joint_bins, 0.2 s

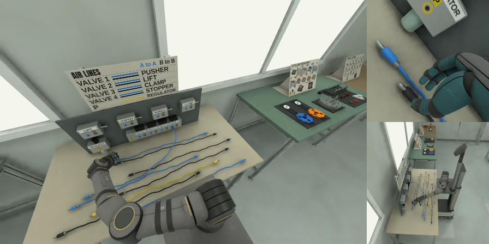R joints -87 92 -75 68 54 43 38, 502 369 39, 8 -14 -99, 99 -7 9, 23, tips 13 22 104, 20 57 105, 5 57 105. Torso joints 587. Base. Camera 13 128 760, 64 -28 -72, -40 -92 0

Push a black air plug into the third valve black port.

131 133 130 123 128 125 131 74 128 128 128 128 128 128 128 128 128 128 128 128 128
